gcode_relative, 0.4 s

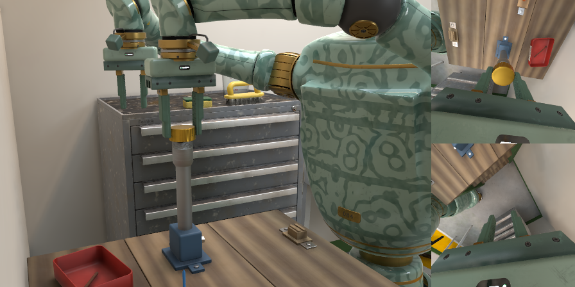R 502 -331 259, 0 -1 -100, 82 -57 0, 34. L 538 -77 243, -1 -1 -100, 97 -26 0, 44. Base. Camera 940 560 394, -58 -78 -23, -80 60 -1

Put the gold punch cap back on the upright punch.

T2 G91 G1 X-0.1 Y0.0 Z-3.7 A0.0 B0.0 C0.0 S34.2
